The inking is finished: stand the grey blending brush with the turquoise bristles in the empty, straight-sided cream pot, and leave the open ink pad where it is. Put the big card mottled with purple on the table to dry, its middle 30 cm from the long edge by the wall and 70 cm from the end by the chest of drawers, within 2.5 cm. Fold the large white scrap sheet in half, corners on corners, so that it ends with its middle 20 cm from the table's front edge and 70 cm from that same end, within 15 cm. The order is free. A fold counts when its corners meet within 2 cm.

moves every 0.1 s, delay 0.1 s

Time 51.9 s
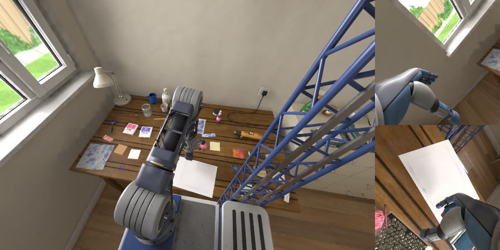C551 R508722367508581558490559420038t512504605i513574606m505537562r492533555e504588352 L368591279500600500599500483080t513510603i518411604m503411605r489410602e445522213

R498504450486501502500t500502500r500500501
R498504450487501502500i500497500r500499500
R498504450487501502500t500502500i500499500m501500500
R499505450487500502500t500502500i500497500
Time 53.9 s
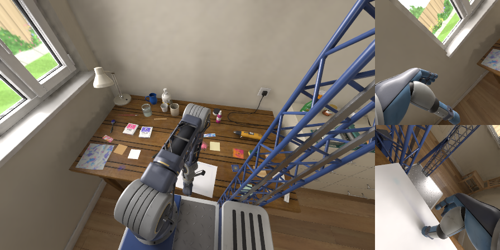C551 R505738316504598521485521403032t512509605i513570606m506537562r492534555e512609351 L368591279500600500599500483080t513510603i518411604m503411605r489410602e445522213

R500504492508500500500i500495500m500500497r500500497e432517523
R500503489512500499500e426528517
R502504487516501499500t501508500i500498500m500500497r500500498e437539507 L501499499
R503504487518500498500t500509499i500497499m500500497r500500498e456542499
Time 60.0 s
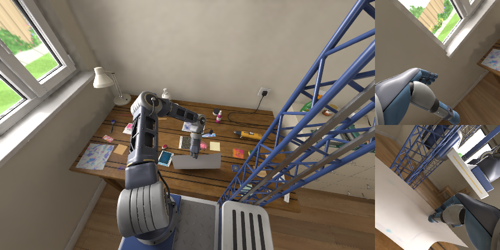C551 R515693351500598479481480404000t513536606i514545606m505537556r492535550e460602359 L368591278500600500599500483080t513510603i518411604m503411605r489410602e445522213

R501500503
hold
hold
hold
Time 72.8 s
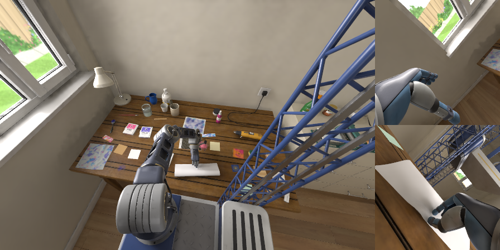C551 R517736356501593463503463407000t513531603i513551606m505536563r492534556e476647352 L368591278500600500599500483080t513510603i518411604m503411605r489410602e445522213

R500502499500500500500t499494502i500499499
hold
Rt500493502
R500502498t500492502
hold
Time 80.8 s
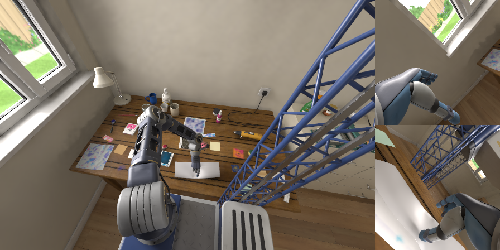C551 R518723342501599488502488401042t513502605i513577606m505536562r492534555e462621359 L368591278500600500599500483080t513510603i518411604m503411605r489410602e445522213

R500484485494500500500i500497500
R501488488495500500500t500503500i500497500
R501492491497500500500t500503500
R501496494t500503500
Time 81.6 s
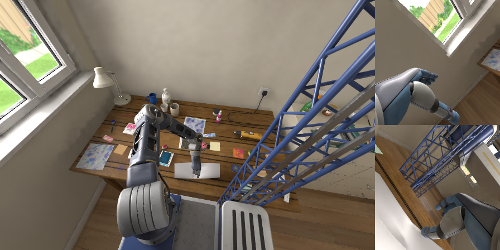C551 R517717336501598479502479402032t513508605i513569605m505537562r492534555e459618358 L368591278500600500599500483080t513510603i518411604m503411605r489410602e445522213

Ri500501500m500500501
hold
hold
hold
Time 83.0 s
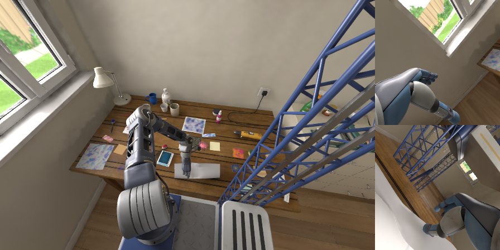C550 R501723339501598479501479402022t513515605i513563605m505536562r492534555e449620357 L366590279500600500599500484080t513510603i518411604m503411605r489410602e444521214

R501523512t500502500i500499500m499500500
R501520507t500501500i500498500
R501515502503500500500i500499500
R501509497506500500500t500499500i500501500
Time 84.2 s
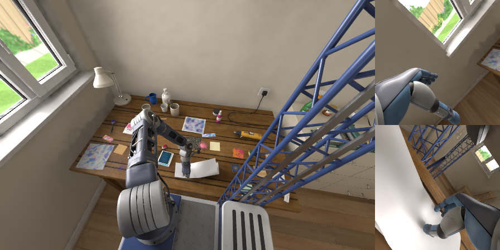C551 R503736341501600497500497400023t512514604i513564605m505536562r492534555e454624357 L368591279500600500599500483080t513510603i518411604m503411605r489410602e445522213

R501472492489500500500t500501500i500501500
R498470488489500501500i500499500
R488475487492500500500
R478483489496500500500t500502500i500496500m501500500
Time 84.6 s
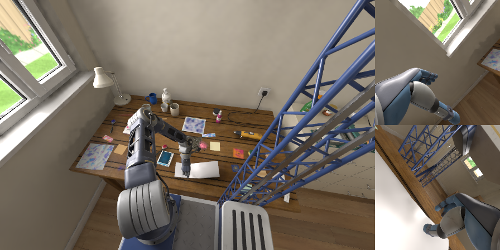C551 R502726338500599483500483401024t512515604i512565605m505536562r492534555e451621356 L368591278500600500599500483080t513510603i518411604m503411605r489410602e445522213

R469492497i500499500
R466501506i500498500
R477512513t500501500
R491521516t500499500i500499500
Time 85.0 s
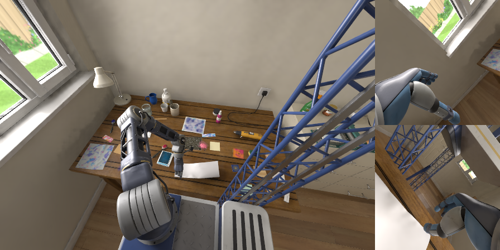C551 R488723337501598480500480402021t513516604i513563605m505536562r492534555e441619354 L368591279500600500599500483080t513510603i518411604m503411605r489410602e445522213

R499524515t500501500i500499500m500500499
R500523512t500501500m499500500
R501519506501500500500i500499500
R501515501502500500500m500500499
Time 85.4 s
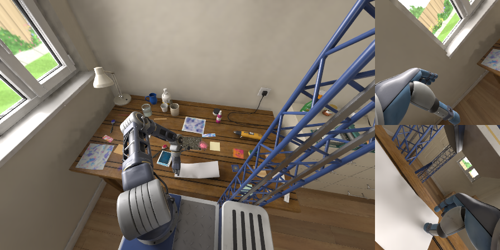C551 R487733343501598479500479402020t513517604i513562605m505536562r492534555e444628353 L368591278500600500599500483080t513510603i518411604m503411605r489410602e445522213

R501509497505500501500t500499500i500501500m501500500
R501504494509500501500t500497500i500503500
R500505492511500500500t500496500i500504500m500500501
R500506493511500500500t501496500
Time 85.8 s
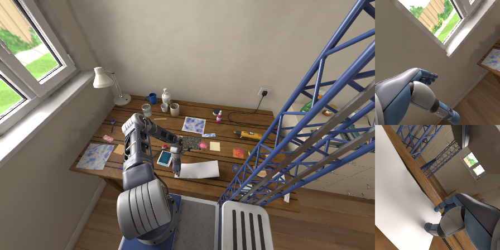C551 R487736343500599487500487401021t512517604i513563605m506536562r492534555e444627354 L368591279500600500599500483080t513510603i518411604m503411605r489410602e445522213

R501505494508500500500
R501503496504500500500t501497501i500504500
R501497498499500500500
R501489497494500500500i500505501
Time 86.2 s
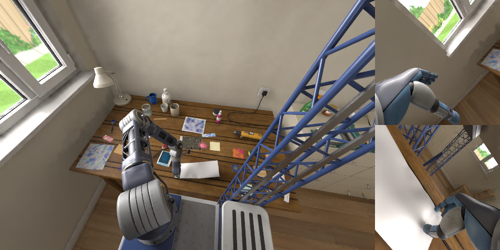C551 R487737342500600499500499400023t512514604i513562605m505536562r492534555e443622354 L368591279500600500599500483080t513510603i518411604m503411605r489410602e445522213

R501478494490500500500
R501472491488500500500t500501500i500499500
R501474491490500500500
R501481493493500500500
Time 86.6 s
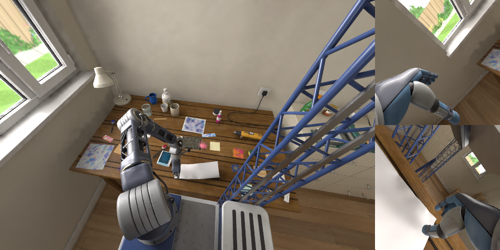C550 R485728340500599486500486401028t513512605i513567606m505536562r492534555e439619354 L366590279500600500599500484080t513510603i518411604m503411605r489410602e444521214

R500490495496500500500
hold
R501498499
hold
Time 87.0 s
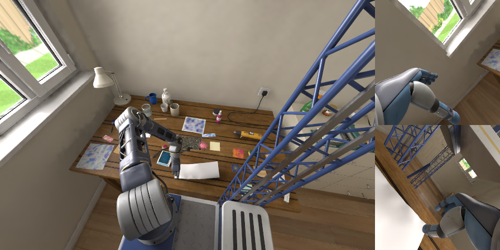C550 R485723338501598480501480402026t513513605i513566605m505536562r492534555e438617354 L366590279500600500599500484080t513510603i518411604m503411605r489410602e444521214

hold
hold
R512500499
R525500499
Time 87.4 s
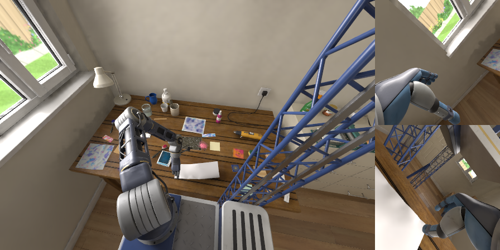C550 R485722338501598480501480402026t513513605i513566605m505536562r492534555e438617354 L366590279500600500599500484080t513510603i518411604m503411605r489410602e444521214

R538499500500501500500
R547499500t500505500i500496500
R552498499500501500500t500502500i500499500m500500499
R553498499500502500500t500504500i500497500m500501500
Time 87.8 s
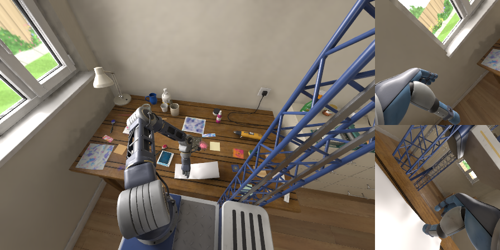C551 R508723337500598479498479402022t513515605i513563605m505536562r492534555e455622357 L368591278500600500599500483080t513510603i518411604m503411605r489410602e445522213

R553499499t500501500i500499500
R551500500500501500500t500502500i500498500m500500501
R541505503m500499500
R529512506500501500500t499500500i499500500
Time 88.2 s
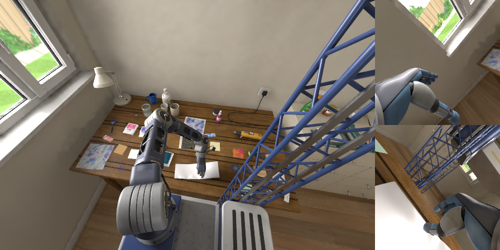C551 R527723337500598479496479402021t513517605i513562605m505537563r492534555e469625359 L368591278500600500599500483080t513510603i518411604m503411605r489410602e445522213

R515519509t499501500i500499500m500500499
R505523511501500500500m500501500
R501521508
R501517502502500500500t500496500i500503500m500500501
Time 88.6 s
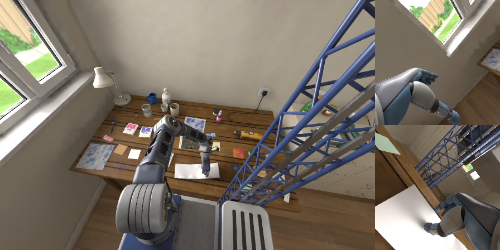C551 R533733342499598479496479402019t512517605i513561605m505537562r492534555e479635356 L368591279500600500599500483080t513510603i518411604m503411605r489410602e445522213

R500511498504500500500t500496500
R500506496507500500500i500503500
R500505494510500499500
R499506492511500499500t501496500
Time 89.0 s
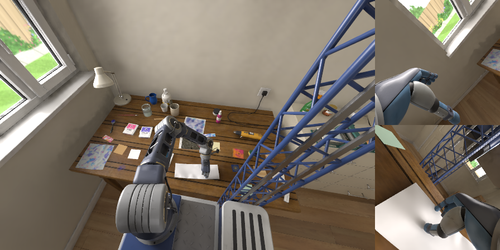C551 R533736341500599487496487401022t512516604i513564605m505537563r492534555e479635356 L368591278500600500599500483080t513510603i518411604m503411605r489410602e445522213

R499506494509500500500
R499505495507500500500
R500500497502500500500
R500494497496500501500t501499501i499504501
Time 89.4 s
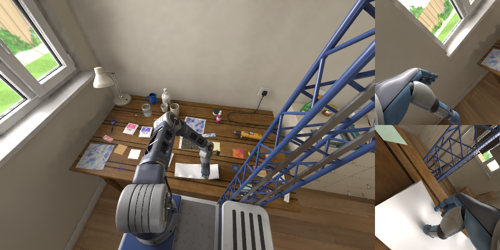C551 R533737340501600500496500400025t513512604i513563605m505537563r492534555e479629358 L368591278500600500599500483080t513510603i518411604m503411605r489410602e445522213

R500484496492500501500t500501500
R501475493490500500500i500501500
R504472490489500500500
R510473488490500501500t500504500i501495500
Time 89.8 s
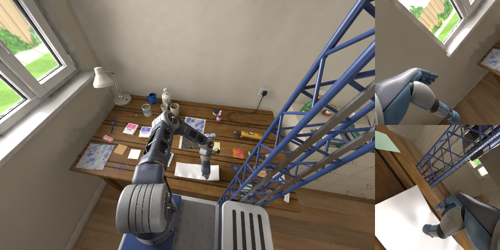C551 R533729337500599488496488401026t513513604i512566606m505537563r492534555e477628358 L368591278500600500599500483080t513510603i518411604m503411605r489410602e445522213

R525482493494500501500t500501500i500498500m500500499
R537492499497500500500t500503500i500497500
R532505505t500501500
R520515511t500502500
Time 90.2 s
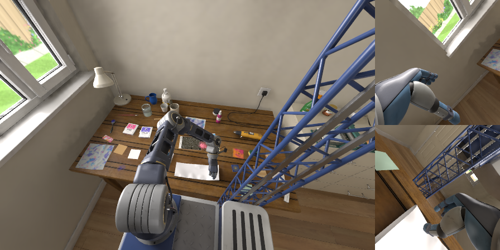C551 R544723335500598479496479402022t513516604i513563606m505537562r492534555e483628358 L368591278500600500599500483080t513510603i518411604m503411605r489410602e445522213

R510521513t500501500i500498500
R504523512t500499500i500499500m500500501
R502521508t500501500
R501517503502500500500t500498500i500502500
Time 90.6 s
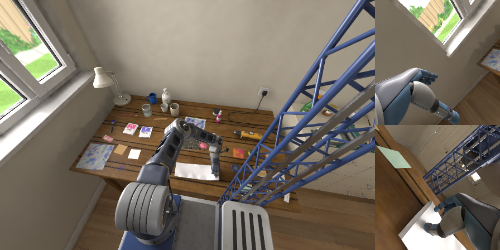C551 R548733341500598479496479402020t513516604i513561606m505536562r492534555e491639353 L368591279500600500599500483080t513510603i518411604m503411605r489410602e445522213

R501511498505500500500
R500506495507500500500t500497500i500504500
R499505493510500500500t500496501
R499505492511500500500
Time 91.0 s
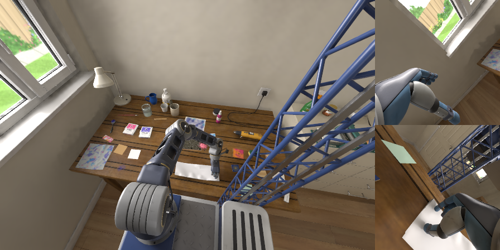C551 R548736340500599487496487401023t512515604i513564606m505536563r492534555e491638354 L368591279500600500599500483080t513510603i518411604m503411605r489410602e445522213

R499506494509500500500
R499505496506500500500t501499500
R499500497501500500500
R500493498495500500500
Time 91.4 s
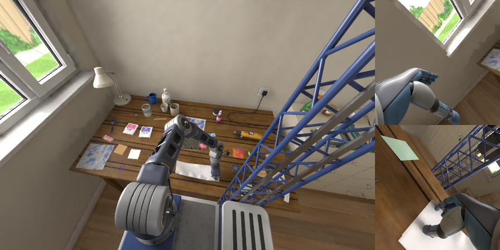C551 R548736339501600499496499400026t513512605i513565605m505537563r492534555e491632356 L368591279500600500599500483080t513510603i518411604m503411605r489410602e445522213

R500483497491500501500
R500475495488500501500t500501500
R500476494489500501500
R500481495491500500500
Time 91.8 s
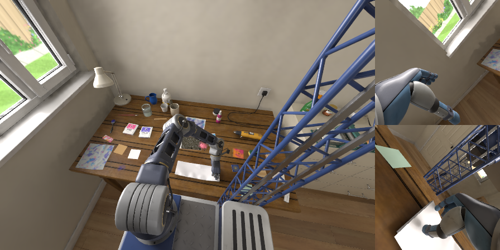C551 R548729337500599486496486401026t513512605i513566606m505537563r492534555e489631356 L368591278500600500599500483080t513510603i518411604m503411605r489410602e445522213

R501489496495500500500
hold
hold
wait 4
R501501499503501500500
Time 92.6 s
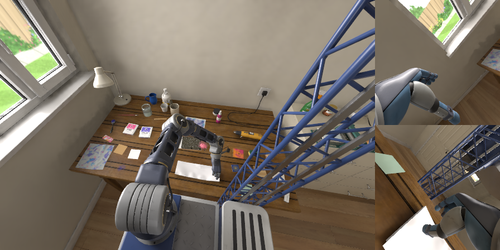C551 R548725336500598480496480402026t513513605i513566606m505537563r492534555e488631356 L368591278500600500599500483080t513510603i518411604m503411605r489410602e445522213

R502502498508502499500
R503503497513504499500
R503504496516505499500
R504504496518505498500
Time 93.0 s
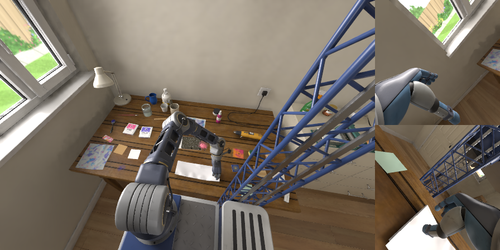C551 R548726336500600491492491401026t513513605i513566606m505537563r492534555e489627357 L368591278500600500599500483080t513510603i518411604m503411605r489410602e445522213

R503506496517505498500
R502511497512503499500
R502516498508502499500
R501517499
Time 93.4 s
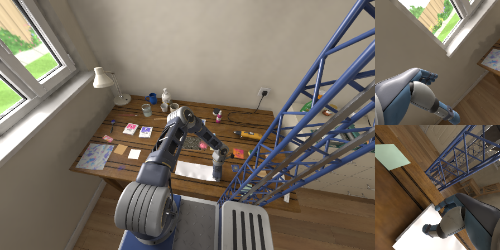C551 R549730335503599514486514402026t513513605i513566606m505537563r492534555e496619357 L368591278500600500599500483080t513510603i518411604m503411605r489410602e445522213

R501515499
R501509500
R500502499
R500494499
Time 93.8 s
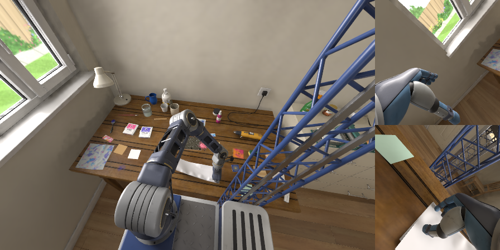C551 R550735335503598517485517403025t513513605i513564605m505537563r492534555e498623356 L368591279500600500599500483080t513510603i518411604m503411605r489410602e445522213

R498486500i500503500
R491483501i500501500
R485487502
R486499502
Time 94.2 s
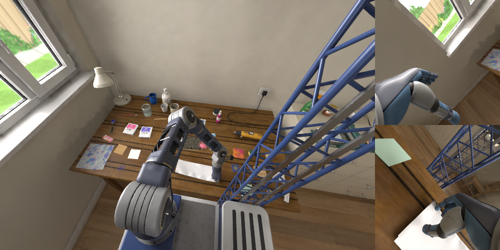C551 R548731335503598517485518403026t513513605i513566605m505537563r492534555e496618357 L368591278500600500599500483080t513510603i518411604m503411605r489410602e445522213

R490511502
R495516500
R499514500
R501508499
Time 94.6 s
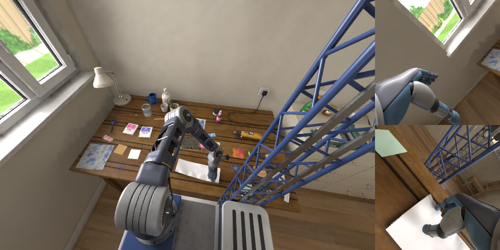C551 R543734336503598517485517403026t513513605i513566605m505537563r492534555e493620357 L368591278500600500599500483080t513510603i518411604m503411605r489410602e445522213

R500501499
R500493500
R498484500
R490481501
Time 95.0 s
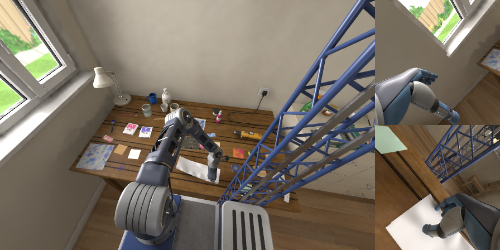C551 R543734336503599517485517403026t513513605i513565605m505537563r492534555e493620357 L368591278500600500599500483080t513510603i518411604m503411605r489410602e445522213

R481484503
R474489505
R471492505
R475494503
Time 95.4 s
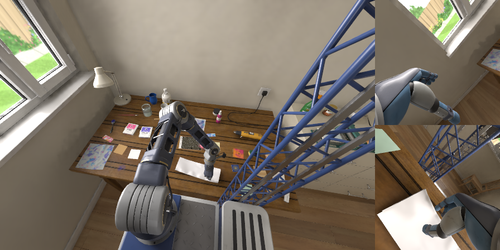C551 R535728338503598517485518403026t513513605i513566605m505537563r492534555e486613359 L368591279500600500599500483080t513510603i518411604m503411605r489410602e445522213

R482496502
R491498501
hold
hold
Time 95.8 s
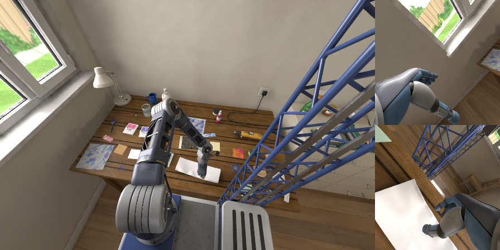C551 R527726339504598517485518403026t513513605i513566605m505537563r492534555e479610360 L368591278500600500599500483080t513510603i518411604m503411605r489410602e445522213

hold
R500502500500503501500
R499505501500506501500
R499511502500506500500
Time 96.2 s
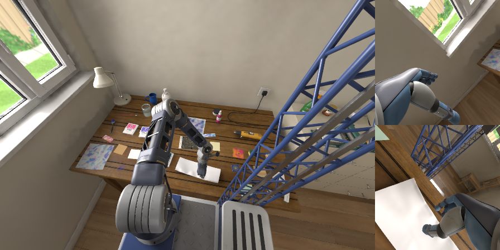C551 R527727339503599517482517403026t513513605i513566605m505537563r492534555e480610360 L368591278500600500599500483080t513510603i518411604m503411605r489410602e445522213

R499517501500504500500
R499518500500502500500
R500516499
R501511500
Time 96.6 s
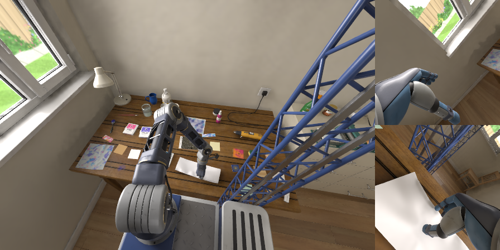C551 R526734340504599516477517404026t513513605i513566605m505537563r492534555e481616359 L368591279500600500599500483080t513510603i518411604m503411605r489410602e445522213

hold
R501498499
R501491499i500504500
R504483498
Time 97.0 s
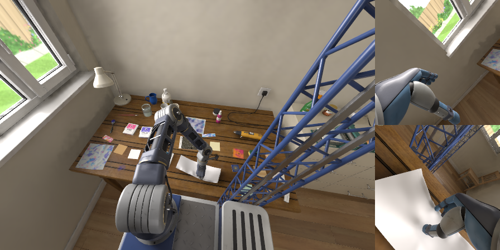C551 R526734340504599516477517404026t513513605i513566605m505537563r492534555e481617359 L368591279500600500599500483080t513510603i518411604m503411605r489410602e445522213

R509480497i500501500
R517485494i500499500
R525492491
R529497489
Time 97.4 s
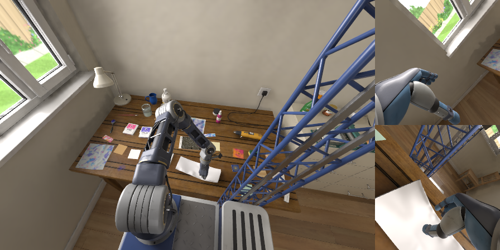C551 R531728338505599517477517404026t513513605i513566605m505537563r492534555e483613359 L368591278500600500599500483080t513510603i518411604m503411605r489410602e445522213

R528500489
R521507492
R513513495
R506516498
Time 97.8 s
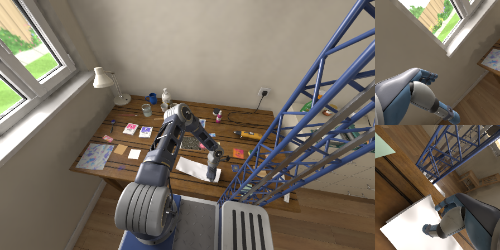C551 R541730334504599516477517404026t513513605i513566605m505537563r492534555e492615358 L368591278500600500599500483080t513510603i518411604m503411605r489410602e445522213

R502516499
R500512500
R500505500
R500498499
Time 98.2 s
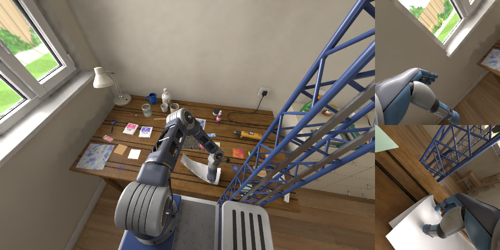C551 R542736334504599516477517404025t513513605i513564605m505537563r492534555e494621357 L368591279500600500599500483080t513510603i518411604m503411605r489410602e445522213

R500492499i500502501
R502482499
R504475500
R505478499
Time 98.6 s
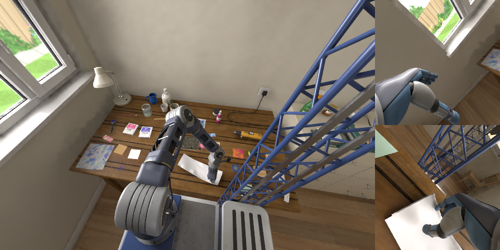C551 R543729334505598517477517404026t513513605i513566606m505537563r492534555e494616357 L368591278500600500599500483080t513510603i518411604m503411605r489410602e445522213

R506485498
R505492498
hold
hold
